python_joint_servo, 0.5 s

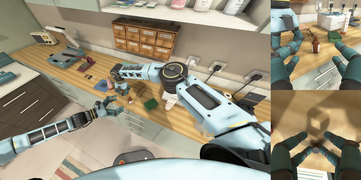R joints 87 -5 -115 50 -82 68 -15, 566 9 20, 8 -3 -100, -34 -94 0, 33, tips 19 -25 131, 19 24 131, -19 15 129, -19 -15 129. L joints 41 61 -83 111 -159 -17 -62, 440 45 71, 40 -90 -17, -91 -41 0, 78, tips 19 47 131, 19 -47 131, -19 -47 131, -19 47 131. Torso joints 699. Camera 139 -21 575, 61 -9 -79, -16 -99 0
right.servo_j([1.519, -0.080, -2.002, 0.868, -1.427, 1.188, -0.269])
right.gripper.move(0.033)
right.move_thumb(0.019, -0.025, 0.131)
right.move_index(0.019, 0.024, 0.131)
right.move_middle(-0.019, 0.015, 0.129)
right.move_ring(-0.019, -0.015, 0.129)
left.servo_j([0.710, 1.066, -1.455, 1.935, -2.772, -0.305, -1.077])
left.gripper.move(0.078)
left.move_thumb(0.019, 0.047, 0.131)
left.move_index(0.019, -0.047, 0.131)
left.move_middle(-0.019, -0.047, 0.131)
left.move_ring(-0.019, 0.047, 0.131)
torso.move(0.699)

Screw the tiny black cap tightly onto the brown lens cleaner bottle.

right.servo_j([1.676, 0.003, -1.927, 1.032, -1.388, 1.290, -0.349])
right.move_thumb(0.019, -0.026, 0.131)
right.move_index(0.019, 0.025, 0.131)
right.move_middle(-0.019, -0.002, 0.122)
right.move_ring(-0.019, 0.002, 0.122)
left.move_thumb(0.019, 0.048, 0.131)
left.move_index(0.019, -0.048, 0.131)
left.move_middle(-0.019, -0.048, 0.131)
left.move_ring(-0.019, 0.048, 0.131)
